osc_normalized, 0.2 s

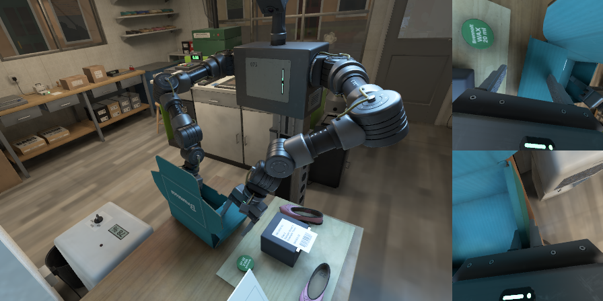R 580 -88 844, 34 0 -94, -1 -100 0, 9. L 585 179 910, 33 -37 -87, -1 -92 38, 84. Base. Camera 960 545 1500, -61 -60 -52, -67 74 -8

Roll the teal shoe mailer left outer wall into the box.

[0.000, 0.000, 0.000, 0.000, 0.000, 0.000, 1.00, 0.006, -0.084, -0.021, -0.022, -0.003, 0.000, -0.14, 0.000, 0.000, 0.000]
